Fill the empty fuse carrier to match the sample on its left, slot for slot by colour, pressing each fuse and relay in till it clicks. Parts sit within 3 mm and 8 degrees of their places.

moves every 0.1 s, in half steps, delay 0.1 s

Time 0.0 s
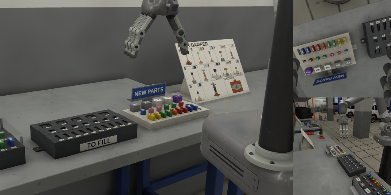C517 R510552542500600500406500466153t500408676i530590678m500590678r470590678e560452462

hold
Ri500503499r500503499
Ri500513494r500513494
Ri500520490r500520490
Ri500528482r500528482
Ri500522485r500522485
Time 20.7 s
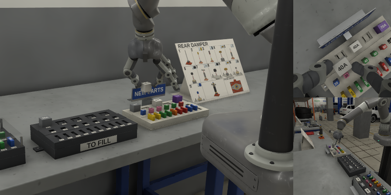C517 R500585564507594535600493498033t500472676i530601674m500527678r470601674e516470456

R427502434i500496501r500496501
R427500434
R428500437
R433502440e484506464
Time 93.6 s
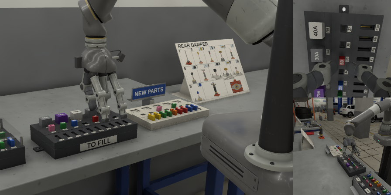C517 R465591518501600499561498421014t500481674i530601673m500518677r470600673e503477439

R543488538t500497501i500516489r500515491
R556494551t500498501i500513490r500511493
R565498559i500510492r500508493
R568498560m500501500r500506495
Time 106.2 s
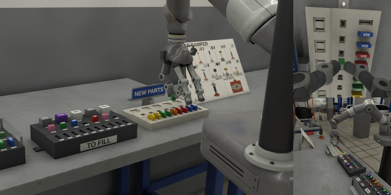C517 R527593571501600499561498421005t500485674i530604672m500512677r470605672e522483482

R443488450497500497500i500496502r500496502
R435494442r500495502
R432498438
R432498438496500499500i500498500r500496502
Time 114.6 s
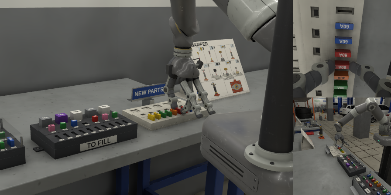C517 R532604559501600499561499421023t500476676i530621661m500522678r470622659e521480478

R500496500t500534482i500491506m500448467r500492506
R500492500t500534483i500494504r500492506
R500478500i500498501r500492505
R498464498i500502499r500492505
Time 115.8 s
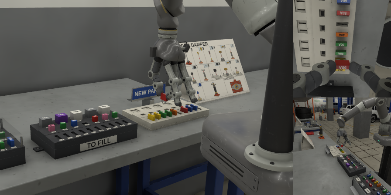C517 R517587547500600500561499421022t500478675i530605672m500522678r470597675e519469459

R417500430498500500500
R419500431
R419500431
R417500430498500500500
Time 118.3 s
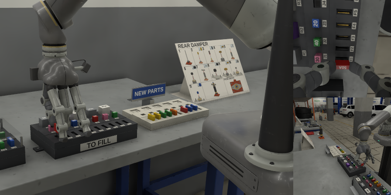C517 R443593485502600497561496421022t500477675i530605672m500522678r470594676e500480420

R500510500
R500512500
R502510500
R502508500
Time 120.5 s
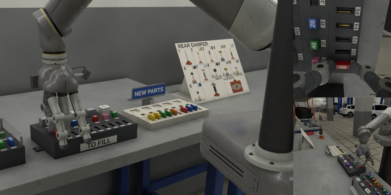C517 R443598485502600497561496421025t500476675i530606672m500524678r470594676e498482421

R502480500t500497499m500502499
R502470500t500497500i500502499m500503500r500502499
R509470506t500496500i500509494m500503500r500512494
R517476514t500497501i500508495r500516491
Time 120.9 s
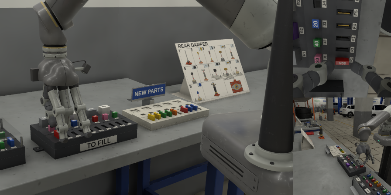C517 R443593485502600497561497421031t500473675i530605672m500526678r470595675e500480421

R535482528t500497501i500512491r500521488
R548488541i500507495m500501500r500515491
R562494555500500500500i500508493r500511493
R572496565i500508493r500509493
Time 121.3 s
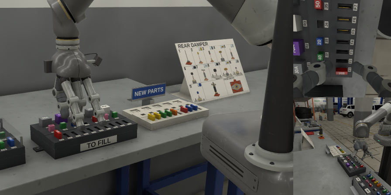C517 R452589492502600497561497421035t500470676i530617664m500528678r470617663e503476423

R575498566502500500500i500507494
R577500566
R578500564i500502498
R575500566r500501499
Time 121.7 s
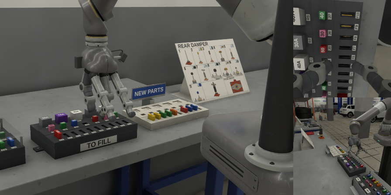C517 R469589507501600498561498421035t500470676i530624657m500528678r470624658e507472431

R575498566
R575500566502500500500i500501499
R575500566
R575500566
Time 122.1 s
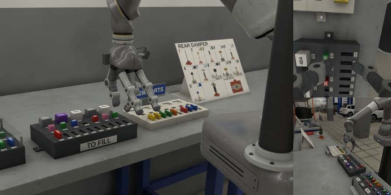C517 R486589522501600498561498421035t500470676i530624657m500528678r470625657e511470441

R574500564
R569500558
R557508550502500500500
R543520538
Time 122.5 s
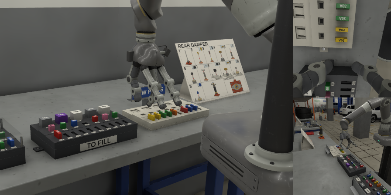C517 R502589535501600498561498421035t500470676i530624657m500528678r470625657e514470451

R527534525
R515542514
R507544506
R502540500
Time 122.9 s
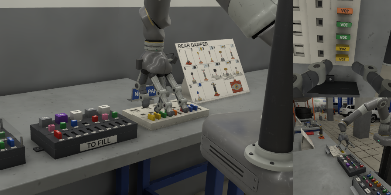C517 R507597540501600499561498421035t500470676i530624657m500528678r470625657e514474458

R500528500
R500520498
hold
R500502500
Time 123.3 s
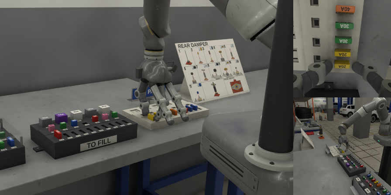C517 R507603540501600499561499421035t500470676i530624657m500528678r470625657e512477461

Rt500499500
hold
Rt500504500m500495500
hold
Rm500494500
Rt500504500m500494500
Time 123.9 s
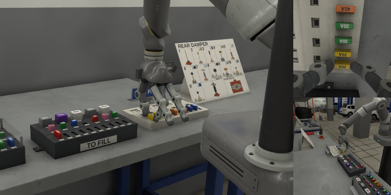C517 R507603540501600499561499421029t500473676i530624657m500525678r470625657e512477461

Rt500505500m500494500
Rt500513496i500497503m500480492r500498502
Rt500525489i500493506m500462480r500494505
Rt500535482m500448466r500493506
Ri500492506m500450467r500492506
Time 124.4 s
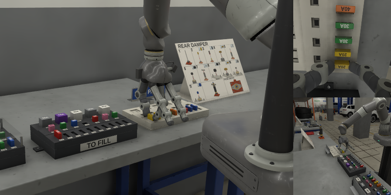C517 R507603540501600499561499421023t500475676i530622659m500521678r470623659e512477461

R500496500t500535482i500492506m500448467r500492506
R500492500i500492506r500492506
R500478500i500492505r500492505
R500464498i500492505r500492505
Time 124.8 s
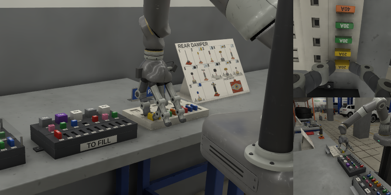C517 R507603540501600499561499421022t500477675i530613666m500521678r470613666e512476460

R493450492t500534483i500492505r500492505
R481442483i500492505r500492505
R464450469i500492504r500492505
R448466456
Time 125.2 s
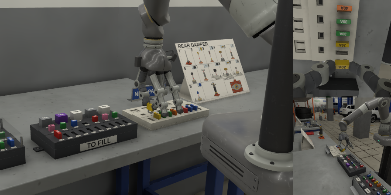C517 R505592538500600499561499421022t500477675i530603672m500521678r470604672e515471455

R433482442
R423492432498500498500i500496502r500499500
R420498429
R420500429498500500500
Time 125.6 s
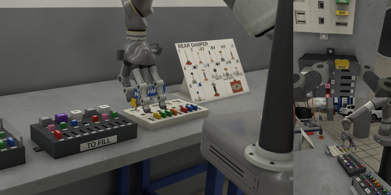C517 R491587526501600499561499421022t500477675i530597675m500521678r470598675e513469444

R422500429m500448466r500498500
R419500431
R419500431498500500500r500497501
R422502429
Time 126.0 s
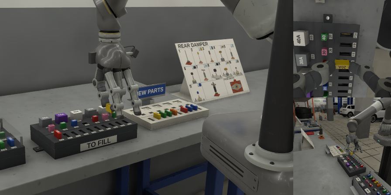C517 R473587510501600499561498421022t500477675i530594677m500521678r470596675e509470433

R423500432
R427500434
R440504446498500500500
R454510459
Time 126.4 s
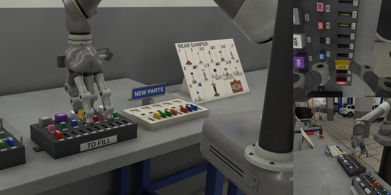C517 R455587495502600498561497421022t500477675i530594677m500521678r470595676e505474424

R471516475
R485520486
R493520494
R498518500
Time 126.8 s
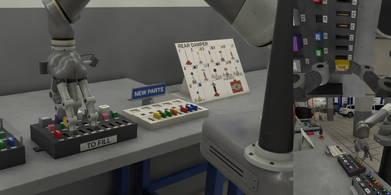C517 R448590488503600497561496421022t500477675i530594677m500521678r470595676e502478421

R502510502
R502504500
hold
hold
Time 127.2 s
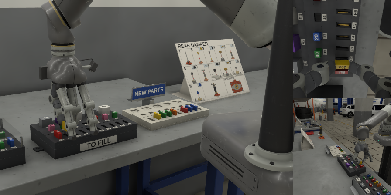C517 R448593488502600497561496421022t500477675i530594677m500521678r470595676e501479422

R500502500
R500504500
R500508500
R500512500
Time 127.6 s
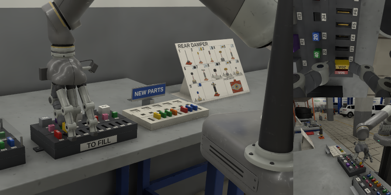C517 R448594488502600497561496421022t500477675i530594677m500521678r470595676e501479422

R502512500
R502510500
hold
hold
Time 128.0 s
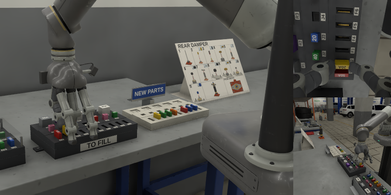C517 R448596488502600497561496421022t500477675i530594677m500521678r470595676e500480422

R500516500
R500528500
R502522500
hold
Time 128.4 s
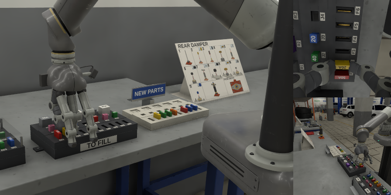C517 R448598488502600497561497421022t500477674i530594677m500521678r470595676e499481422

R502504500
R502496500
R500494500
hold
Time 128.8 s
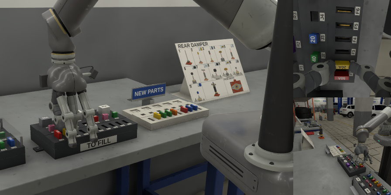C517 R448598488502600497561496421022t500477674i530594677m500521678r470595676e499481422

hold
Rt500518493m500471487
R500496500t500500499m500499500
R500494500t500498500m500501500
R500490500t500497500m500502500
R502478500t500497500m500502499
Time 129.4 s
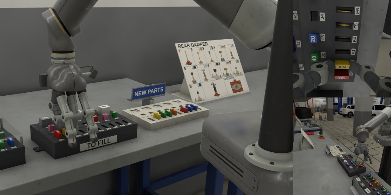C517 R448598488502600497561496421026t500475675i530594677m500524679r470595676e500481422

R504470501t500497500m500502499
R509472506t500498500i500509496m500504500r500509496
R517476514t500498500i500517491r500517491
R534482530t500498501i500517490r500517490
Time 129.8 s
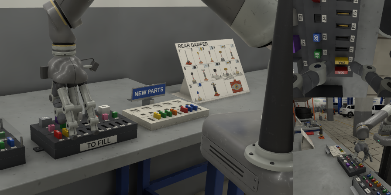C517 R449592489502600497561497421031t500472675i530596676m500526678r470596676e502478422

R552488542i500515490r500516489
R565494556i500513490r500515489
R574498564i500512491
R577498566500500500500t500499500i500508493r500507494
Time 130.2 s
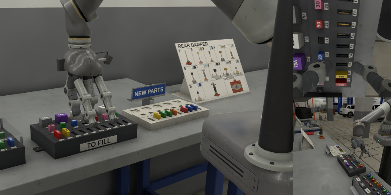C517 R459589498502600497561497421035t500470676i530616664m500528678r470617663e505474426

R579498567i500505496
R580500565502500500500
R579500567
R579500567
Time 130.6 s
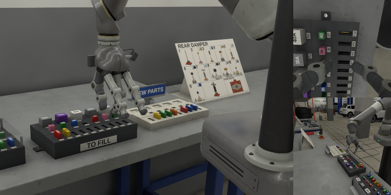C517 R477589513501600497561497421036t500469676i530625657m500528678r470624657e509471436

R579500567r500501500
R578500564
R579498567
R577498566502500500500
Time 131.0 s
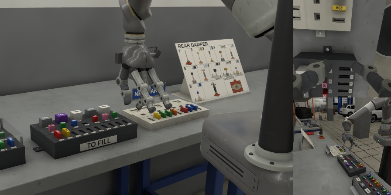C517 R495589527501600498561497421036t500469676i530625657m500528678r470625656e513470446

R577500566
R578500564
R580500565
R579500567
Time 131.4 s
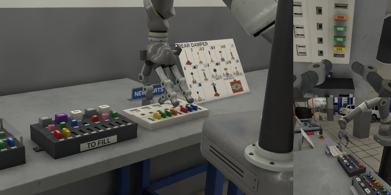C517 R512589542501600498561498421036t500469676i530625657m500528678r470625657e517471458

R579500567502500500500
R576500564
R571500559
R559508550
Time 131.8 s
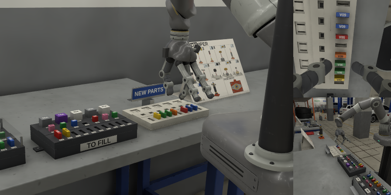C517 R528589555501600498561498421036t500469676i530625657m500528678r470625657e523474471

R545520539502500500500
R530534523
R515542514
R505544505
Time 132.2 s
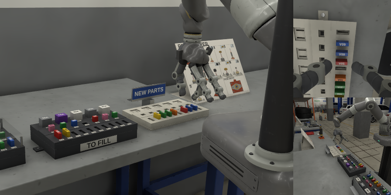C517 R541594566501600498561498421036t500469676i530625657m500528678r470625657e526478481

R502540500
R500530498
R500520500
R500510500
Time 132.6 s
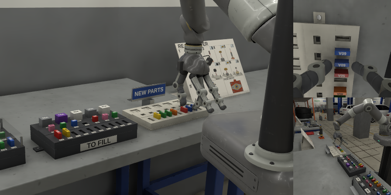C517 R541602566501600499561499421036t500469676i530625657m500528678r470625657e525482484

hold
hold
Rt500504500m500495500
hold
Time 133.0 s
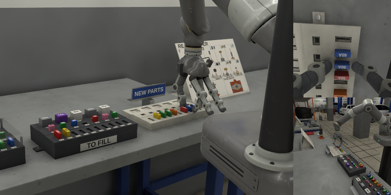C517 R541604567501600499561499421036t500469676i530625657m500528678r470625657e525483484

Rt500504500m500495500
Rt500504500m500495500
Rt500504500m500495500
Rt500505499m500491497r500499501
Rt500519493i500497503m500471486r500496503
